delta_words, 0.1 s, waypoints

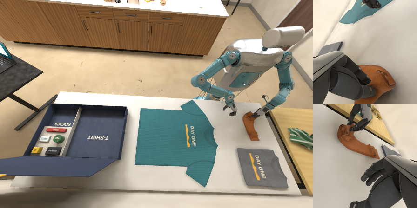R 716 952 483, 0 100 0, 80 0 -59, 49, tips 15 15 124, 21 79 125, 4 78 125. L 990 985 471, 5 100 6, 71 -8 70, 2, tips 16 -35 126, 19 -54 126, 7 -51 127. Base. Camera 1049, 5 87 49, 100 -6 0

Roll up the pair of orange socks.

R right 1 near 1 open 1t500499500i500501500m500500500 L left 9 up 6 near 10 tipaway 6 ccw 5 tipright 6 close 2t502466486i500520491m498511494 B500500500
